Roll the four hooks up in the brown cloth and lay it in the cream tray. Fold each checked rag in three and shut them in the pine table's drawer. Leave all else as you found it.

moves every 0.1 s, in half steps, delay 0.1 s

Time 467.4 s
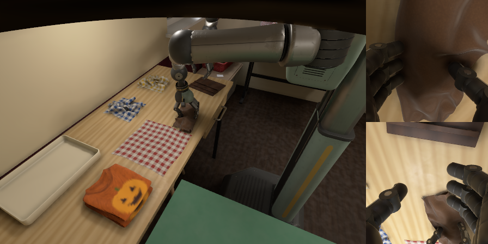C540 R526631514488599506588514455048t500466645i523532646m500532647r477532646e585524550 L507661457520598497403520512055t500536644i523465646m500463646r477463646e502552396

L497500499500500504500r500499500
L499500498i500497501r500501500
hold
Lt500502501i500499501
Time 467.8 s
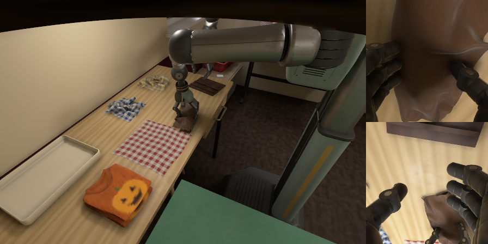C540 R526631514488599506588514455048t500466645i523532646m500532647r477532646e585524550 L506661457518598498402518512060t500539644i523461646m500461646r477460646e502552396

hold
Lt500502501i500501500m500502500r500502500
hold
Lt500502500i500501500
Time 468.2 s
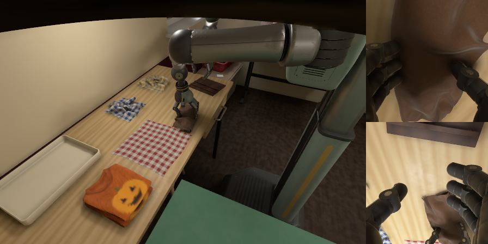C540 R526631514488599506588514455048t500466645i523532646m500532647r477532646e585524550 L506661457518598498402518512060t500539645i523460647m500461646r477461646e502552396

L499498498i500501500
L499490498t500502500
L502484499t500502500i500501500
L503482498t500500499
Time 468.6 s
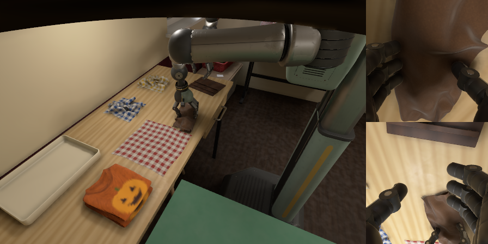C540 R526631514488599506588514455048t500466645i523532646m500532647r477532646e585524550 L506660457518598498402518512060t500540645i523461647m500462646r477462646e501551395

L505484497500500504500t500500499m500499500r500499500e499488498
L509488495502498511500t500499500e497486495
Re494496494 L512494493501498513500t500501500i500499500m500498500r500498500
L517494490502500515500
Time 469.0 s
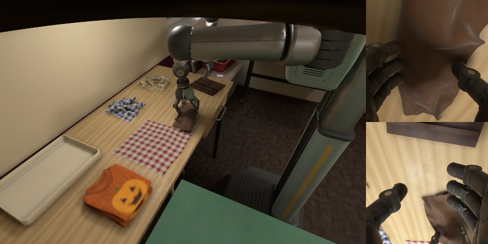C540 R526631514488599506588514455048t500466645i523532646m500532647r477532646e585524550 L506657457514599498402514511060t500540644i523462647m500462646r477462646e501549394

L520494491502500515500i500498500m500498500r500498500
L520496491502500515500
L515496494503500512500
hold
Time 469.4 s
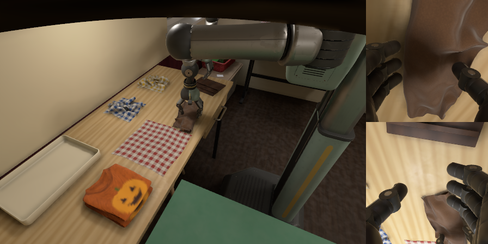C540 R526631514488599506588514455048t500466645i523532646m500532647r477532646e585523549 L510657455503600499401503511063t500541645i523460647m500461646r477460646e501547393

hold
hold
L503504498
L503510498
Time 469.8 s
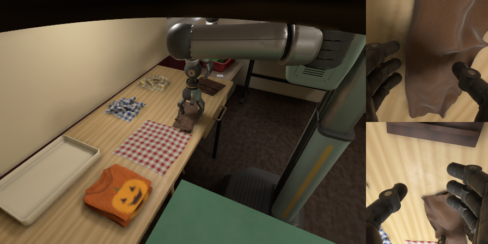C540 R526631514488599506588514455048t500466645i523532646m500532647r477532646e585523549 L510656455500600500401500511063t500541645i523460647m500460646r477460646e500548392

L503512498500502500500
L502512499
L501512497500502500500
L501512497499504498500
